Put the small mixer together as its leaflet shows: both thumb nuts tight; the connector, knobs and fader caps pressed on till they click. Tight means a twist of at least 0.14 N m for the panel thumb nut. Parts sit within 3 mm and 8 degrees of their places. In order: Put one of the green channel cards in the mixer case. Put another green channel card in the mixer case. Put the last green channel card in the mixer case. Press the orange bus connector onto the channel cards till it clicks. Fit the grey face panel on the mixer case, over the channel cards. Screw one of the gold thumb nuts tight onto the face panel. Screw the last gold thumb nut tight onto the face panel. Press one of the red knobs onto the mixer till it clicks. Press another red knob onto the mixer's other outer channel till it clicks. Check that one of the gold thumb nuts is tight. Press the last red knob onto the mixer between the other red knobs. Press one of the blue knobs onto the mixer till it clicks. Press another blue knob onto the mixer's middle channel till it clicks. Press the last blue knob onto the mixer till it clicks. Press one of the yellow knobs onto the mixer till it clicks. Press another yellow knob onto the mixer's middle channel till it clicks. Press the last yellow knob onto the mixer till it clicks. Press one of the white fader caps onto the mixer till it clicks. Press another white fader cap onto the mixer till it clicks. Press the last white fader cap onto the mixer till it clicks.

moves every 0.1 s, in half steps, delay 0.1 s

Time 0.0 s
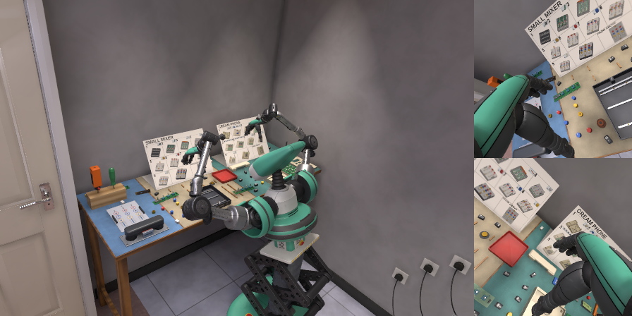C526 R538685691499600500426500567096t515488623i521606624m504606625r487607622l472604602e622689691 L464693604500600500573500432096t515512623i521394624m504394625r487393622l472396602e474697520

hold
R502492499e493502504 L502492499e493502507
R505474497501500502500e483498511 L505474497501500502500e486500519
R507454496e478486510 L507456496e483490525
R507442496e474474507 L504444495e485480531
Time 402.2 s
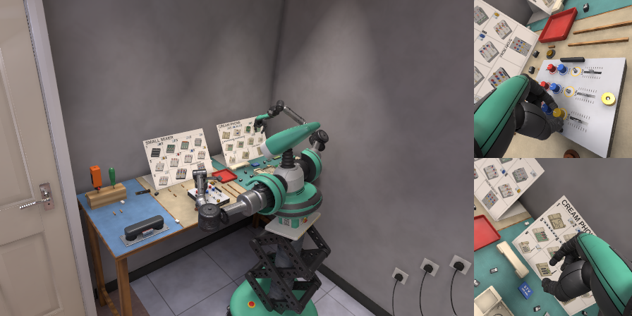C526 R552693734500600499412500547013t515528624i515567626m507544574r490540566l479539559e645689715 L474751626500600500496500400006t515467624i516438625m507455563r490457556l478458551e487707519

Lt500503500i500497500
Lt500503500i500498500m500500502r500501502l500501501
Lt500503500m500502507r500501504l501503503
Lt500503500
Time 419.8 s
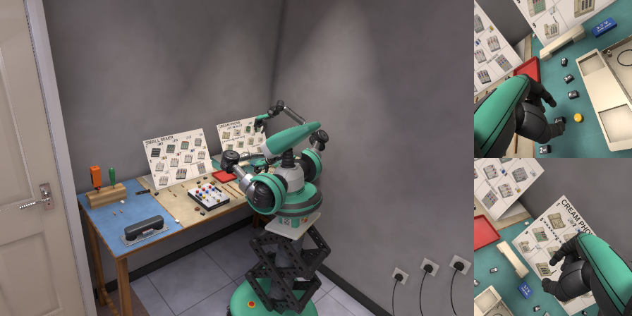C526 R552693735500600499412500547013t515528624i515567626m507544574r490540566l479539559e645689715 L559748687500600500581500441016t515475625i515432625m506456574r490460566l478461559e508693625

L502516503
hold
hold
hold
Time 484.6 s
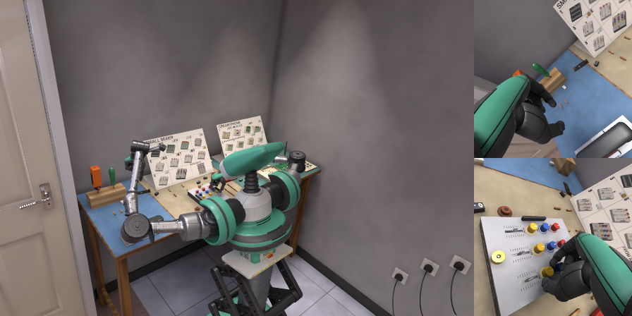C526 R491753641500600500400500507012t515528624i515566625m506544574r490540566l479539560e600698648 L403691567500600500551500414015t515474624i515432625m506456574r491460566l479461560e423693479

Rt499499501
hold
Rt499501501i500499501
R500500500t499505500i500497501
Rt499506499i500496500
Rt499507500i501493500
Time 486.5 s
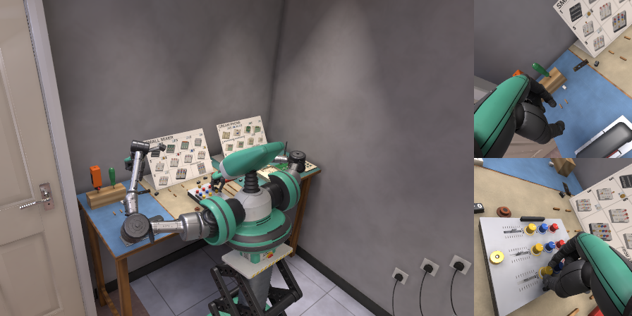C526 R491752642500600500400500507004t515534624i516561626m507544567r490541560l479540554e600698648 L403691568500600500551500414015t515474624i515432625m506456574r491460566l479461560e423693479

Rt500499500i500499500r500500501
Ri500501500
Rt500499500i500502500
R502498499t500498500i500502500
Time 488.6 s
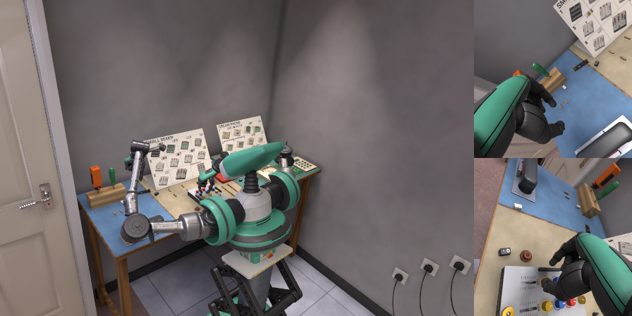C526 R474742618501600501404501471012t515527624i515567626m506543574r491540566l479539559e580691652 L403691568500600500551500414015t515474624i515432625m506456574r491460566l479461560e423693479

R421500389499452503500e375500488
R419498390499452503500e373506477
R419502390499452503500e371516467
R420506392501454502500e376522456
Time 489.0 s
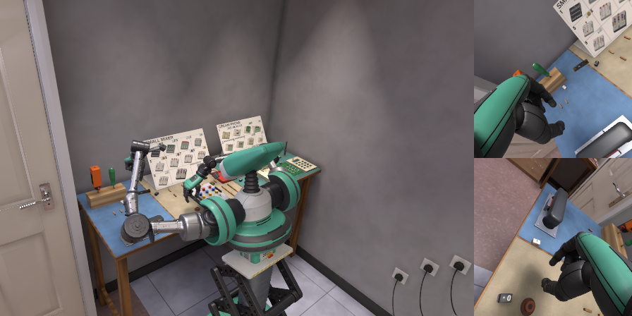C526 R458742595501600500420501440012t515527624i515567626m506543574r491540566l479539559e555691650 L403691567500600500551500414015t515474624i515432625m506456574r491460566l479461560e423693479

R433524408501460502500e394530454
R452544433499470503500e427538464
R473556462498484501500e457536478
R489546486498494501500
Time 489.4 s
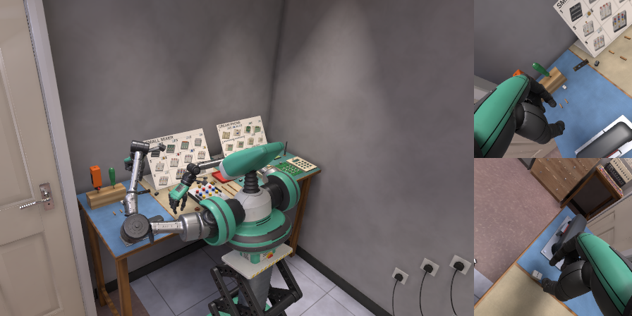C526 R446748578501600500438501422013t515527624i515567626m506543574r491540566l479539559e533696641 L403692567500600500551500414015t515474624i515432625m506456574r491460566l479461560e423693479

R497526499
R501512502
hold
hold
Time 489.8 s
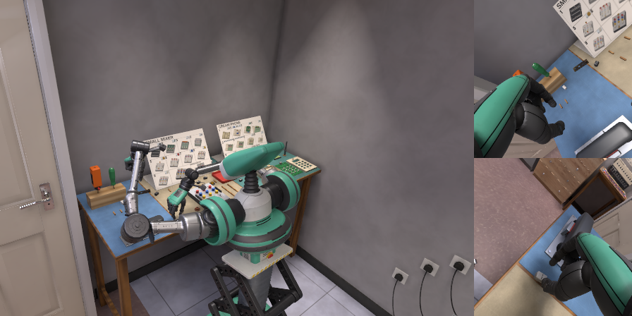C526 R445753578500600500439500421013t515527624i515567626m506543574r491540566l479539559e531700640 L403691568500600500551500414015t515474624i515432625m506456574r491460566l479461560e423693479

hold
R501502502
R500508504
R500516507
R501524509501502502500
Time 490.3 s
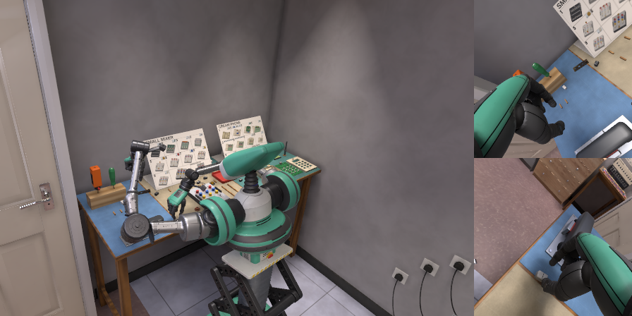C526 R445754578500600500439500421013t515527624i515567626m506543574r491540566l479539559e531701640 L403691567500600500551500414015t515474624i515432625m506456574r491460566l479461560e423693479

R502530506
R502530503
R500522500
R500514500
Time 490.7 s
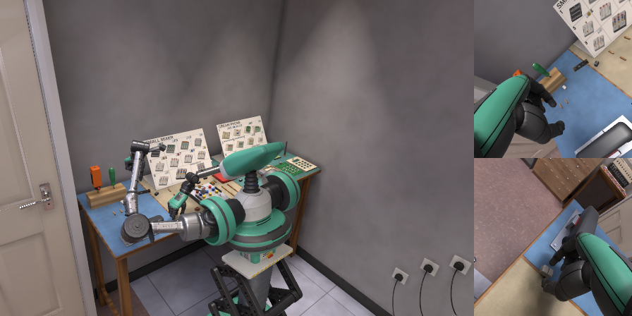C526 R445760579500600500438500422013t515527624i515567626m506543574r491540566l479539559e532703641 L403691567500600500551500414015t515474624i515432625m506456574r491460566l479461560e423693479

hold
hold
hold
Rt500505500i500494500
hold
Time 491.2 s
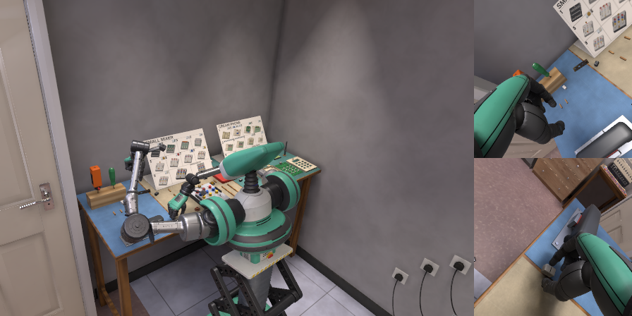C526 R445761579499600500438500422012t515527624i515567626m506543574r491540566l479539559e532704641 L403691567500600500551500414015t515474624i515432625m506456574r491460566l479461560e423693479

Rt500505500i501493500
Rt500504500i501493500
Rt500504500i501494500
Rt500501500i500496499
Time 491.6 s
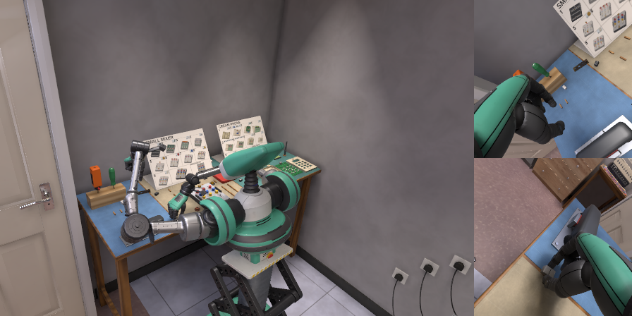C526 R445761579499600500438500422004t515533625i516560627m506543574r491540566l479539559e532704641 L403691567500600500551500414015t515474624i515432625m506456574r491460566l479461560e423693479

R500500500t500506498i501492497m500500499r500501498l500500499
Rt501509497i502490496m500500497r500500497l500500497
R500494500
R500484500t501510497i502490497m500500497r500500497l501501497
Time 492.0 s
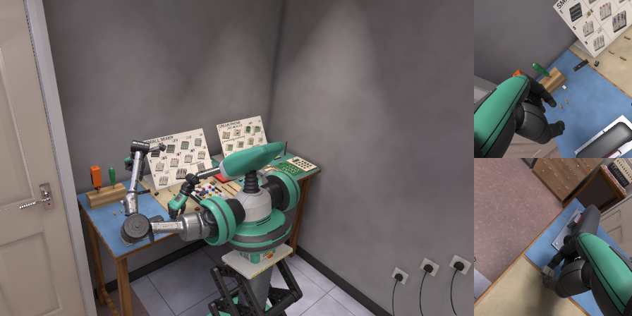C526 R445761579499600500438500422003t515533624i516558626m506543572r491540564l479539557e531704640 L403691567500600500551500414015t515474624i515432625m506456574r491460566l479461560e423693479

R506468506m500500497r500500497e508478505
R514450515500502500500m500500497l501501498
R532444534i501489497m500500497r499500497l500500498
R557454558500504500500
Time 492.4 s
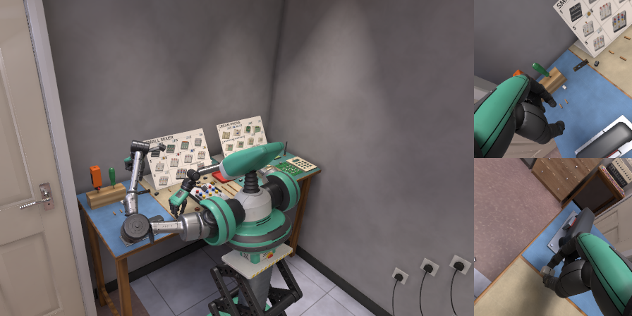C526 R447754581499600500437500422002t515534624i517558626m506544569r491540561l479540554e533701641 L403691567500600500551500414015t515474624i515432625m506456574r491460566l479461560e423693479

R577472581500508500500m500500497r500501497l500500498e596488545
R586482592500508500500e608492542
R588490595501508497500m500500497r500501498l500501498e613500534
R587492594501508497500e613506524
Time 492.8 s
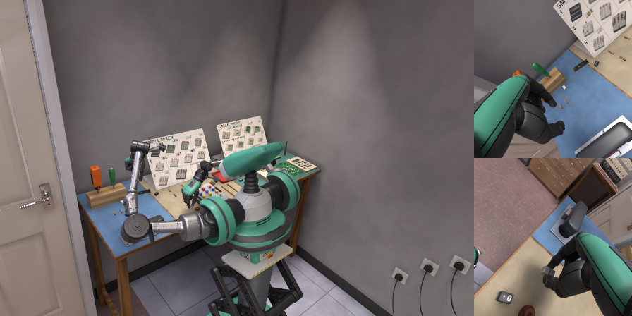C526 R462748597499600500434499425002t515534624i516558626m506544565r491541558l479540552e551698650 L403691568500600500551500414015t515474624i515432625m506456574r491460566l479461560e423694479

R589494593501508497500m500501498r499501499e614506514
R589494593501508497500e613506505
R589494593501508497500e610508498
R586494592502508499500r500502499l500501500e603510490
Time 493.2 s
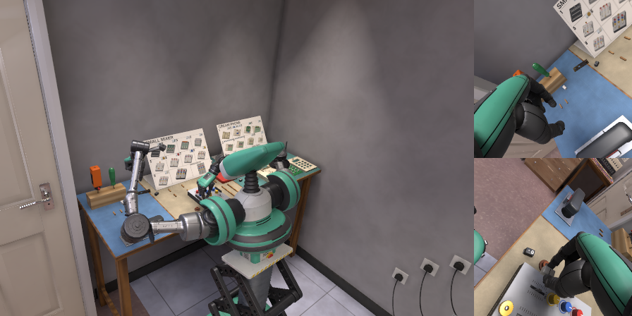C526 R479747615499600500429500429003t515534624i516558626m506545563r490541557l478541551e574699653 L403691567500600500551500414015t515474624i515432625m506456574r491460566l479461560e423693479

R579494585502506499500e588508486
R567496574501504497500e571506485
R550496556501504497500
R533498536
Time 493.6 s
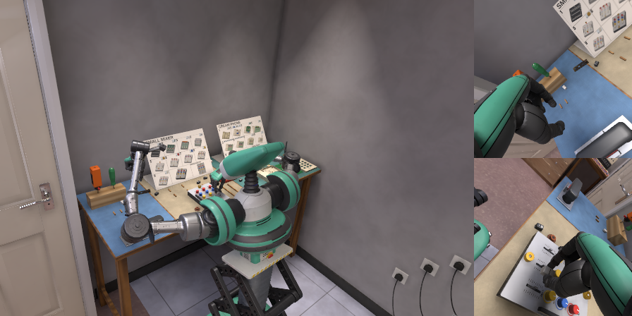C526 R494745631499600500427499432003t515534624i516558626m506545563r490543556l478542551e592701651 L403691568500600500551500414015t515474624i515432625m506456574r491460566l479461560e423693479

R517498520
hold
hold
hold
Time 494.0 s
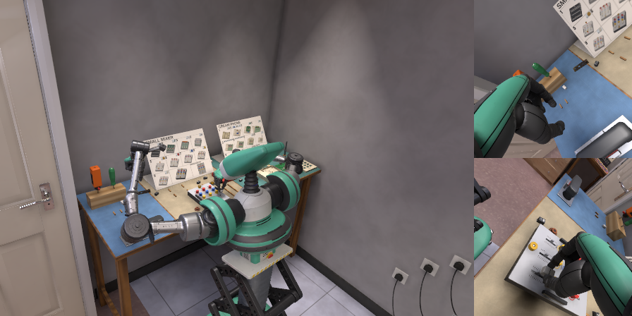C526 R497745635500600500426500433003t515534624i516558626m506545563r490543556l478542551e597702649 L403691567500600500551500414015t515474624i515432625m506456574r491460566l479461560e423693479

R501508497
R502514496500498500500
R502520496
R503520498500498500500
R500514500
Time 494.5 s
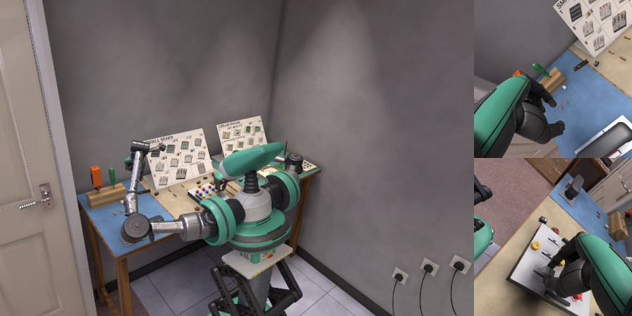C526 R497747634500600500427500432003t515534624i516558626m506545563r490543556l478542551e597702649 L403691567500600500551500414015t515474624i515432625m506456574r491460566l479461560e423693479

R498508501
R496504500
R497506499
R497504499
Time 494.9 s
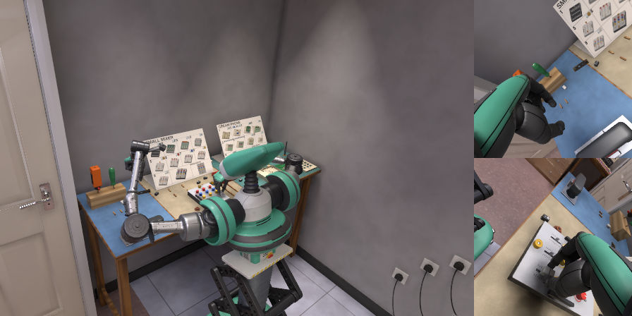C526 R497750634500600500427500432003t515534624i516558626m506545563r490543556l478542551e596703649 L403691567500600500551500414015t515474624i515432625m506456574r491460566l479461560e423693479

R500506500t502509498
R500508500
R502510499
R502512499
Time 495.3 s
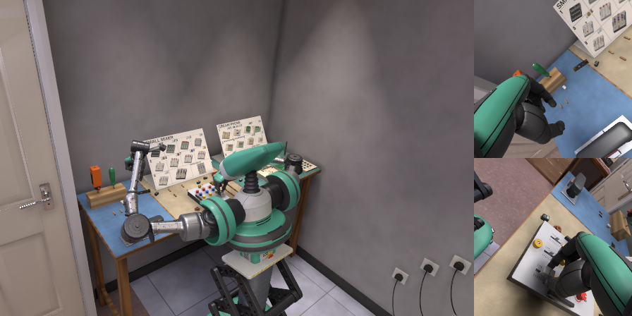C526 R497750634499600500427500432003t515533624i516557626m506545563r490543556l478542551e596703650 L403691567500600500551500414015t515474624i515432625m506456574r491460566l479461560e423693479

R502514499
hold
hold
hold
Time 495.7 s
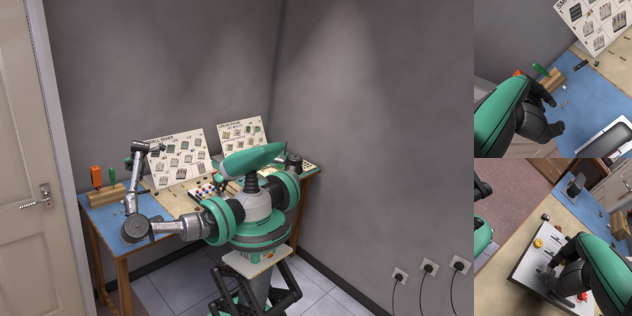C526 R497751634499600501427500432003t515533625i516557626m506545563r490543556l478542551e596703649 L403691567500600500551500414015t515474624i515432625m506456574r491460566l479461560e423693479

R503506501
R503502501
R503492501
R502482499
R500474500
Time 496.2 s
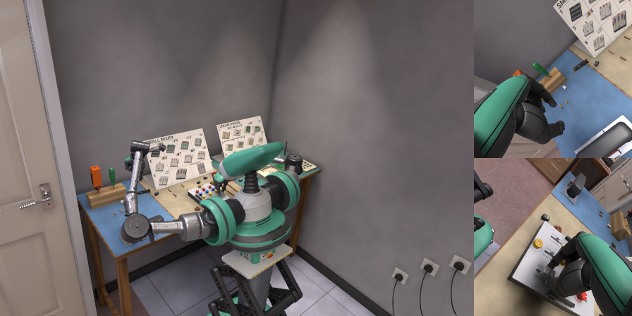C526 R497750634500600500427500432003t515533625i516557626m506545563r490543556l478542551e596703649 L403691567500600500551500414015t515474624i515432625m506456574r491460566l479461560e423694479

R500472500
R500478500
R500484500
hold
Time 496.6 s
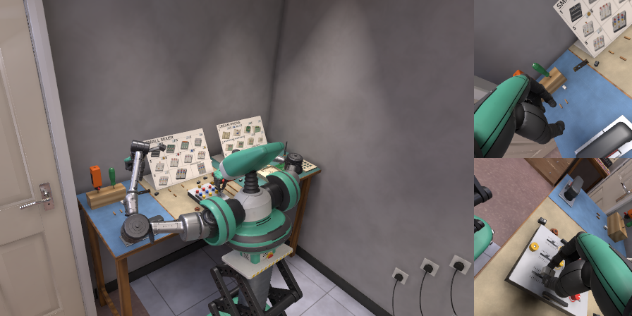C526 R497745634500600500427500432003t516533625i516557626m506545563r490543556l478542551e596702649 L403691567500600500551500414015t515474624i515432625m506456574r491460566l479461560e423693479

hold
hold
R501510497
R502520499500498500500e502496499
R502524499e500502500
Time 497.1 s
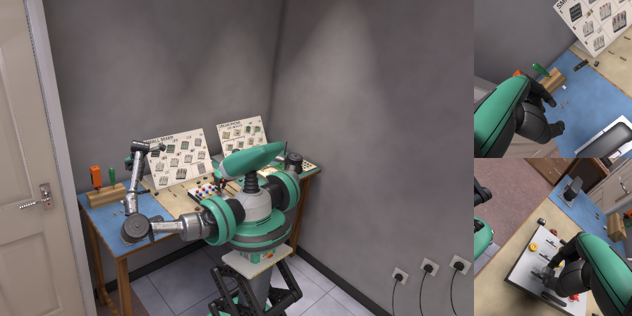C526 R497745634500600500427500432003t516533625i516557626m506545563r490543556l478542551e596702650 L403691567500600500551500414015t515474624i515432625m506456574r491460566l479461560e423693479

R503520501e502502499
R502518499
R498508501
R496506500
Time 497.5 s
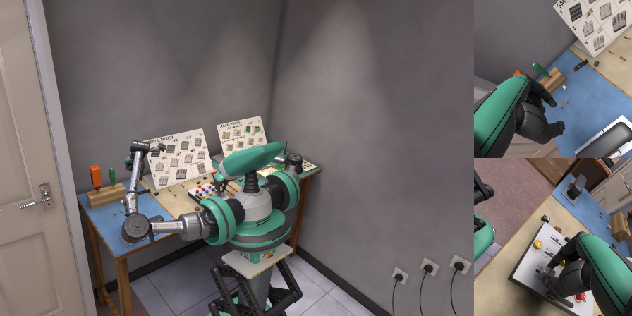C526 R497749634500600500428500431003t516533625i516557626m506545563r490543556l478542551e596702649 L403691568500600500551500414015t515474624i515432625m506456574r491460566l479461560e423693479

R496504500
R497504499
R500506500
R502508499
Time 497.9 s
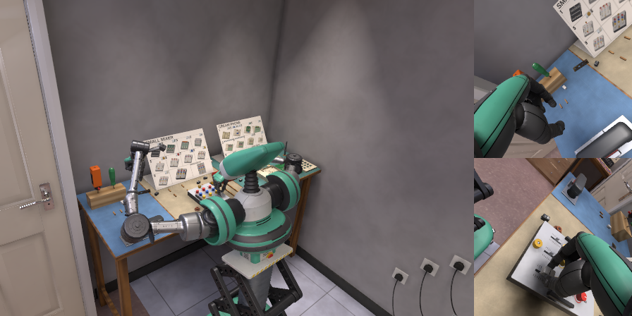C526 R496750634500600500428500431003t516533625i516557626m506545563r490543556l478542551e596703650 L403691567500600500551500414015t515474624i515432625m506456574r491460566l479461560e423693479

R502510499
R502510499
R502512499
hold
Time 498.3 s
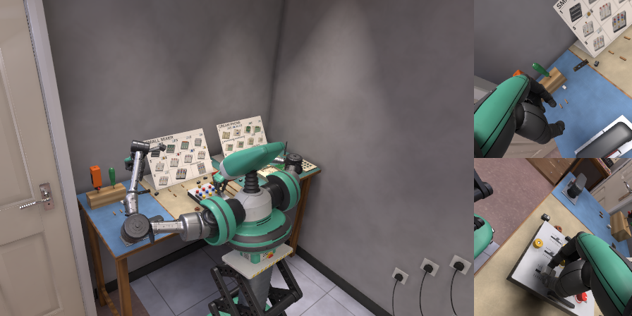C526 R496751634499600501428500431003t515533625i516557626m506545563r490543556l478542551e596703650 L403691567500600500551500414015t515474624i515432625m506456574r491460566l479461560e423693479

hold
hold
R502508499
R502502499
R502492499
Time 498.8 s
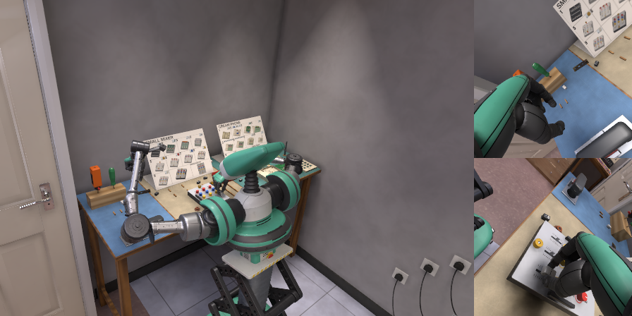C526 R496751634499600501428500431003t515533625i516557626m506545563r490543556l478542551e596703650 L403691567500600500551500414015t515474624i515432625m506456574r491460566l479461560e423693479

R502484499
R500474500
R500470500
R500476500
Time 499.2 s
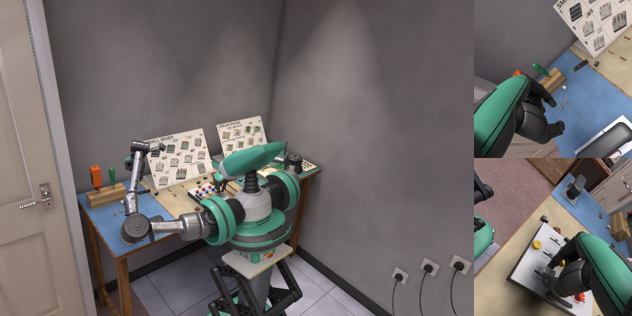C526 R497748634500600500428500431003t516533625i516557626m506545563r490543556l478542551e596702650 L403691568500600500551500414015t515474624i515432625m506456574r491460566l479461560e423693479

R500486500
R500494500
hold
hold
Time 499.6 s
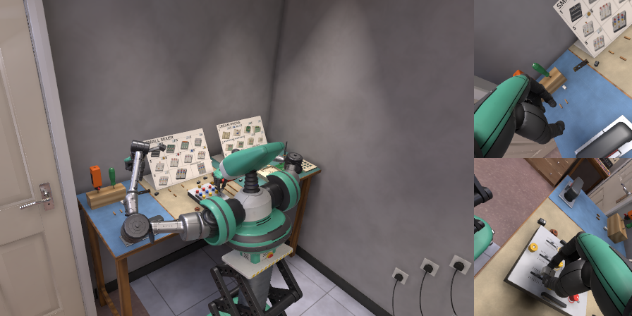C526 R497745634500600500428500431003t516533625i516557626m506545563r490543556l478542551e596702650 L403691567500600500551500414015t515474624i515432625m506456574r491460566l479461560e423693479

R502510499
R504520500
R504524500
R503520501
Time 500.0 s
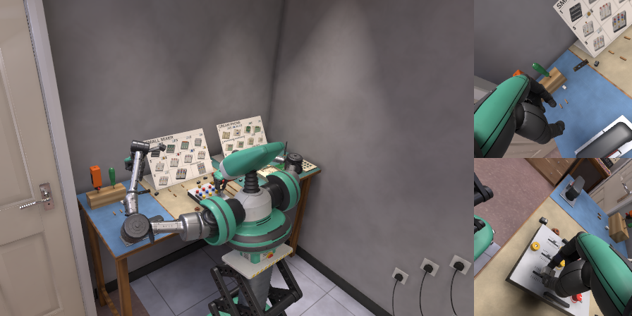C526 R497747634500600500428500431003t516533625i516557626m506545563r490543556l478542551e596702649 L403691567500600500551500414015t515474624i515432625m506456574r491460566l479461560e423693479

R500514500
R497510499
R496506500
R497506499
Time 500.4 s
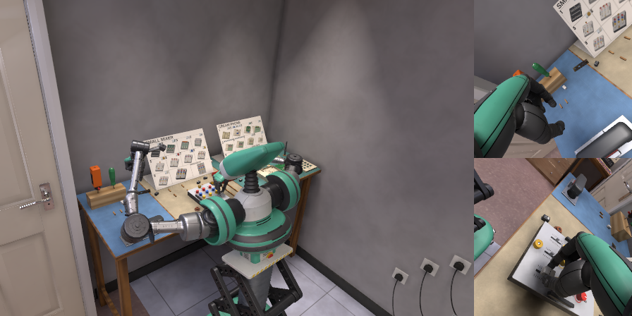C526 R497750634500600500428500431003t516533625i516557626m506545563r490543556l478542551e596703649 L403691567500600500551500414015t515474624i515432625m506456574r491460566l479461560e423693479

hold
R500504500
R500506500
R500510500
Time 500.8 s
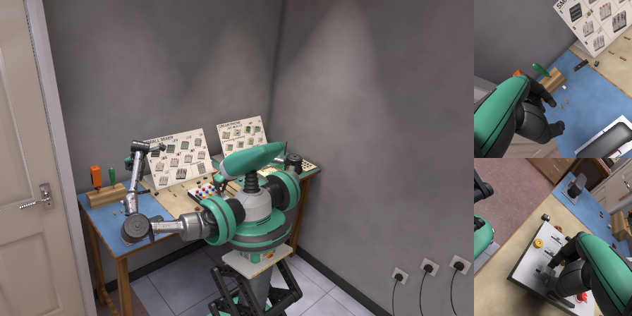C526 R497751634500600500428500431003t516533625i516557626m506545563r490543556l478542551e596703650 L403691567500600500551500414015t515474624i515432625m506456574r491460566l479461560e423693479

R500512500
R502512499t502510497i501492497
R502512499
hold
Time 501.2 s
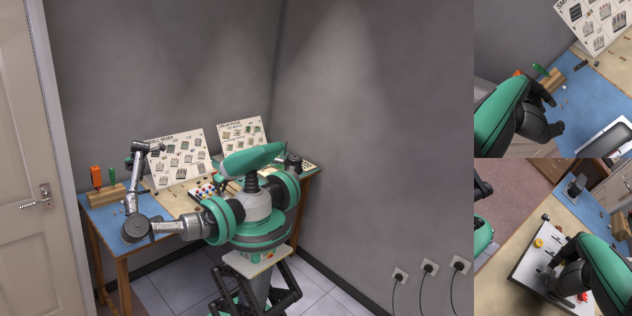C526 R497751634499600501428500431003t516532625i516556626m506545563r490543556l478542551e596704650 L403691567500600500551500414015t515474624i515432625m506456574r491460566l479461560e423693479

hold
R500506500
R500502500
R500492500
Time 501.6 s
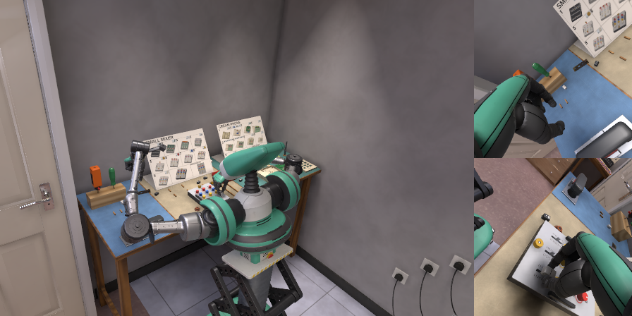C526 R497751634499600501428500431003t516532624i516556625m506545563r490543556l478542551e596704650 L403691567500600500551500414015t515474624i515432625m506456574r491460566l479461560e423693479

R502482499
R502474499
R502472499e500484500
R500476500
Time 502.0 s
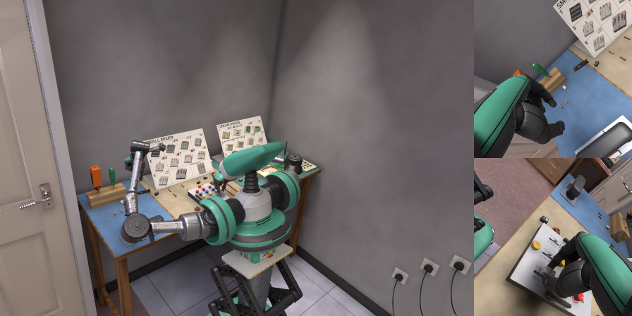C526 R497748634500600500428500431003t516532625i516557626m506545563r490543556l478542551e596703650 L403691568500600500551500414015t515474624i515432625m506456574r491460566l479461560e423693479

R500486500
R500492500
R500498500
hold
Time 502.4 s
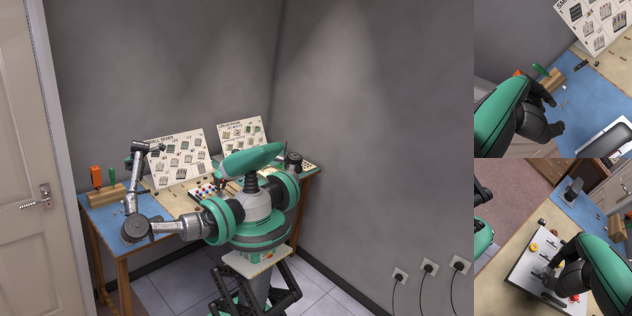C526 R497745634500600500428500431003t516532625i516557626m506545563r490543556l478542551e596701650 L403691567500600500551500414015t515474624i515432625m506456574r491460566l479461560e422694479

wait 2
R502510499500496500500
R503520501500492500500
R503526501
R503522501
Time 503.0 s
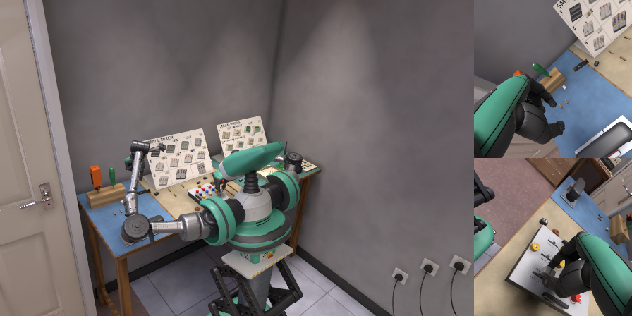C526 R497747634500600500430500429003t516532625i516557626m506545563r490543556l478542551e595702650 L403691567500600500551500414015t515474624i515432625m506456574r491460566l479461560e422694479

R500516500
R498508501
R497504499
R497504499
